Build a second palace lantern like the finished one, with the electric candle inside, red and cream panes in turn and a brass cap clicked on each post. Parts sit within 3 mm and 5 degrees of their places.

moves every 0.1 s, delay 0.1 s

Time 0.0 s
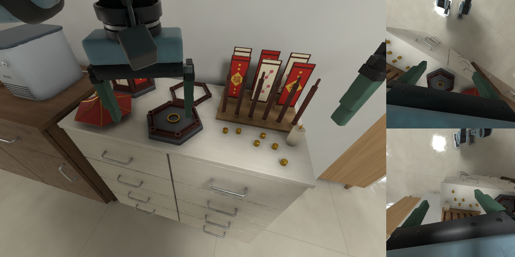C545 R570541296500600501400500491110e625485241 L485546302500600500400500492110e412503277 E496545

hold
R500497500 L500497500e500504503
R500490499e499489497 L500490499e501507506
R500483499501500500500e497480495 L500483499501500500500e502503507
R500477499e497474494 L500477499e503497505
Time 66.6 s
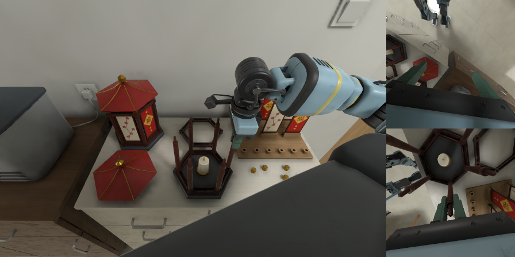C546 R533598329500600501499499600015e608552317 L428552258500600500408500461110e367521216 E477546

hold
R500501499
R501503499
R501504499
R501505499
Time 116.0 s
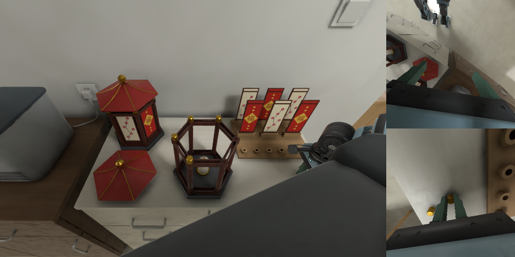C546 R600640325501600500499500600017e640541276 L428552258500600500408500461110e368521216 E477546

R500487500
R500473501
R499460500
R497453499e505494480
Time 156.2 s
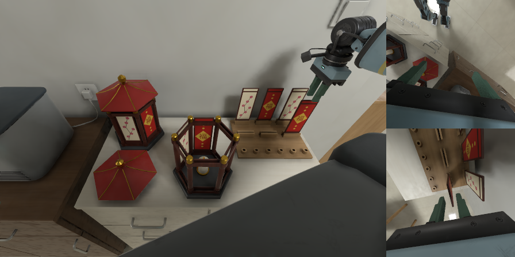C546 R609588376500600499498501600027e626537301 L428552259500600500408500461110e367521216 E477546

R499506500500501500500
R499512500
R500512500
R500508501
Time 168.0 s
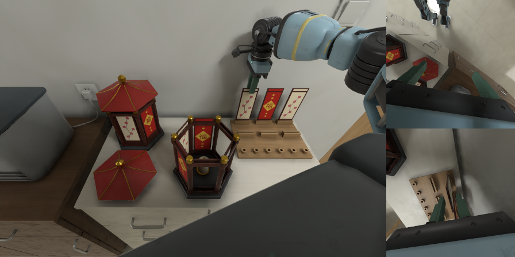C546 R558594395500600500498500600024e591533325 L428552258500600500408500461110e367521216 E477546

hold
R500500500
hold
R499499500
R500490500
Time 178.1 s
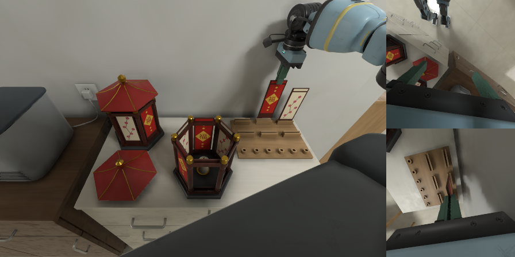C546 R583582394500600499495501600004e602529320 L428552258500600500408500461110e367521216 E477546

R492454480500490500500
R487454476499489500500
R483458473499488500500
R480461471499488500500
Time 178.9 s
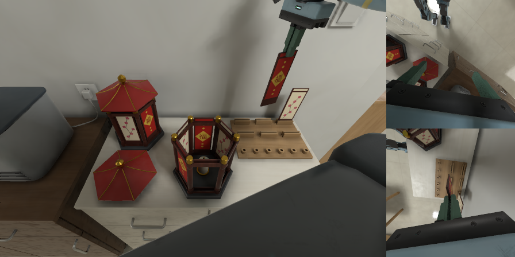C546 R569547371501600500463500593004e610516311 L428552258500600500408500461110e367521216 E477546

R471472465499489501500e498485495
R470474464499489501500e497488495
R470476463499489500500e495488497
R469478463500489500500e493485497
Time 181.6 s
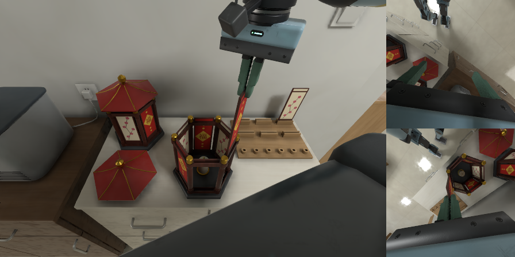C546 R527547319500600500413500549004e603506311 L428552258500600500408500461110e367521216 E477546

R500505500
R500504500
hold
hold
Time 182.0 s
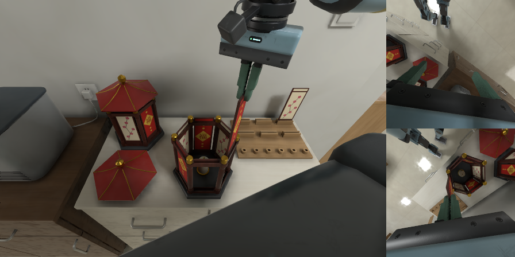C546 R527548319500600500413500549004e603507311 L428552258500600500408500461110e367521216 E477546

hold
R500512500
R500526500
R500537500500501499500e501511505
R500542500e502512505
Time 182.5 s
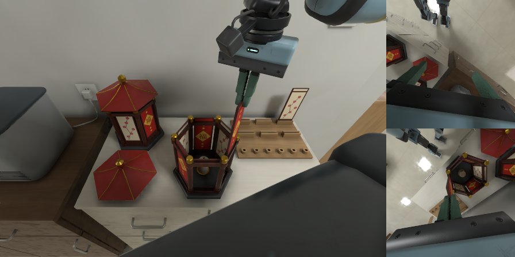C546 R527554319501600500413500549004e603509312 L428552258500600500408500461110e367521216 E477546

R500544499e502515506
R500543499e502518507
R500541499e501515506
R500537500
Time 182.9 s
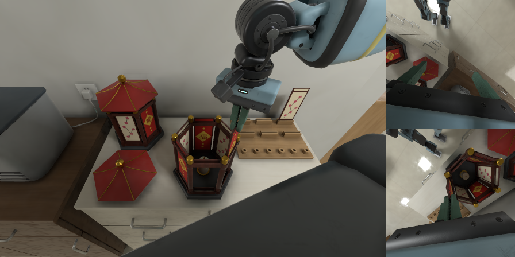C546 R527573319501600500413501550004e604516315 L428552258500600500408500461110e368521216 E477546

R500527500
R500518500
R500512500
R500511500
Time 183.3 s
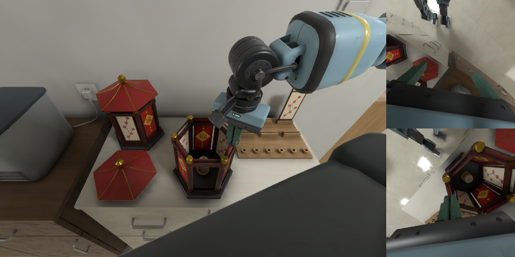C546 R527586319501600500413501550004e603521317 L428552258500600500408500461110e367521216 E477546

R500511500
R500511500
R500507499
hold
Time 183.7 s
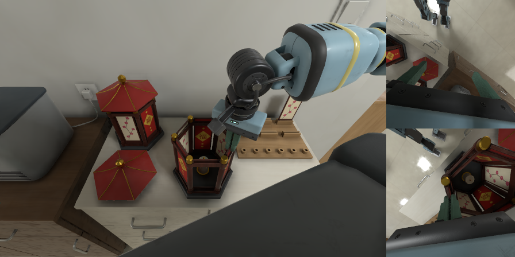C546 R527591319501600500413501550004e603523318 L428552258500600500408500461110e367521216 E477546

R500500500
hold
R500500500500500500520
hold
hold
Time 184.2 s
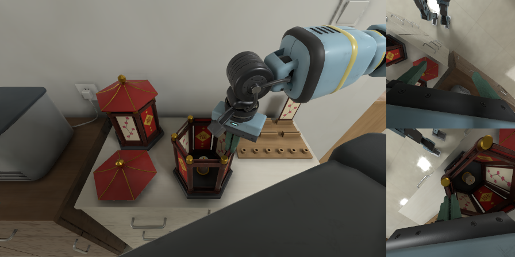C546 R527591319501600500413501550006e603523318 L428552258500600500408500461110e367521216 E477546

hold
R501498501
R503487503500504500500
R507477507500508500500
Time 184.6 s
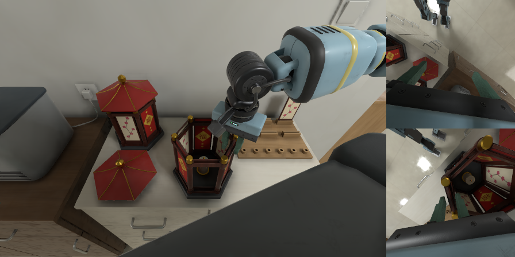C546 R527591319501600500413501550024e603523318 L428552258500600500408500461110e367521216 E477546

R520482519500511500500e519498487
R533492530500513500500e526507483
R539499535500514500500e528513482
R540500537500514500500e524512483
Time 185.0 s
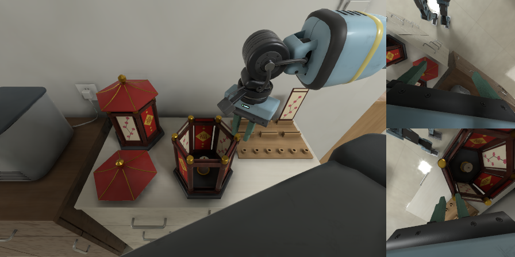C546 R536584327501600500422501563024e611523313 L428552258500600500408500461110e368521216 E477546

R539501536500513500500
R538500536500513500500
R539500536500513500500
R539501536501513499500
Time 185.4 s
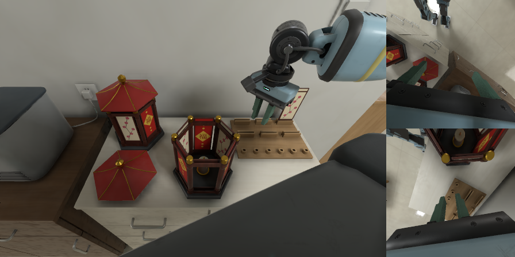C546 R553584343500600499437501577024e620529306 L428552258500600500408500461110e367521216 E477546

R539501536501512499500
R539501536500512500500e502501498
R539500536500513500500e500499500
R538500537501513499500e497498503
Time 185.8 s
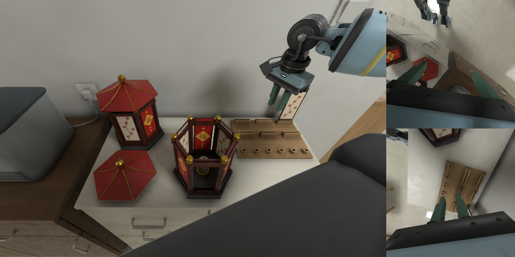C546 R570584359500600499453501588024e623531304 L428552258500600500408500461110e367521216 E477546

R538501536501513499500
R538499537501513500503
R539500537501513500500
R537501536500513500500
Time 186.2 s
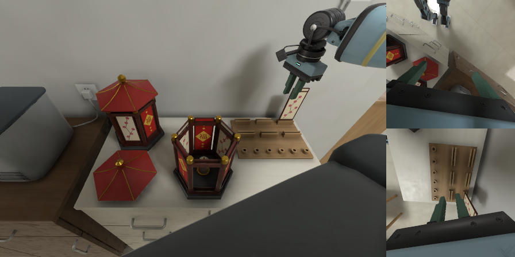C546 R587584375500600499472501596026e621531306 L428551258500600500408500461110e368521216 E477546

R534500533500512500500
R531500531501510499500
R526503526501509499500
R519510519501508499500
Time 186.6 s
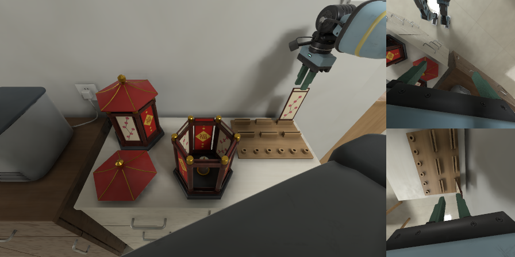C546 R603584389499600499489501599027e612530313 L428552258500600500408500461110e368521216 E477546

R511512513501505499500
R504507507500502500500
R501502502500501500500
hold
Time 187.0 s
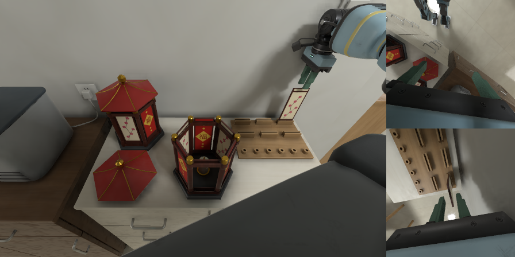C546 R609588395499600499498501600027e605533318 L428552258500600500408500461110e368521216 E477546

R500500500
hold
hold
R500507500501500500500
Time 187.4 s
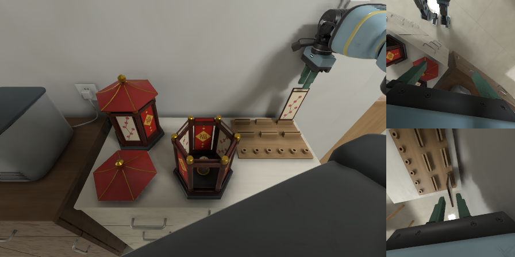C546 R609588395499600499498501600027e605533319 L428552258500600500408500461110e368521216 E477546

R501513499
R501513499
R500509500
R500504500
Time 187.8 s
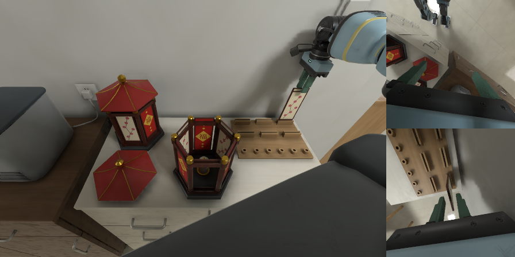C546 R609593395499600500498500600027e606534318 L428552258500600500408500461110e367521216 E477546

hold
R500500500500500500473
hold
hold
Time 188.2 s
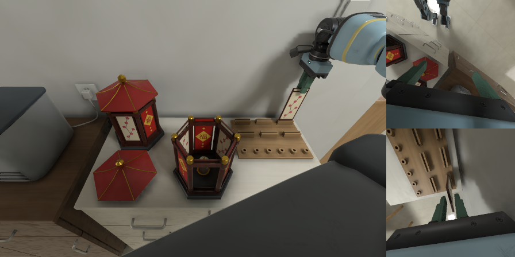C546 R609593395499600500498500600012e607535318 L428552258500600500408500461110e368521216 E477546

hold
R500498500
R500489500
R500477501
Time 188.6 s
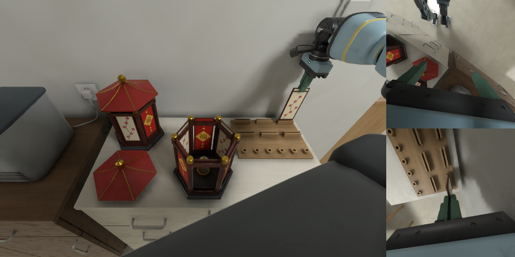C546 R609593395499600499498501600004e606535318 L428552258500600500408500461110e368521216 E477546

R499466501e496483498
R496460500
R491454498
R485453496
